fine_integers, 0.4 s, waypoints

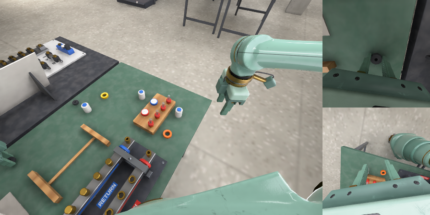R 371 -302 221, 1 0 -100, -97 26 -1, 48. L 438 550 17, 0 0 -100, 87 50 0, 30. Base. Camera 106 -17 629, 59 -14 -79, -23 -97 0
37099,-30198,22090,-19040,24868,-50,4793,43762,54998,1730,-15748,-27133,-30,2980,0,0,0

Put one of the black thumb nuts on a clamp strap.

37113,-30211,22080,-19066,24830,-18,4793,43711,54432,3824,-15614,-27163,-8,23,3,4,-11
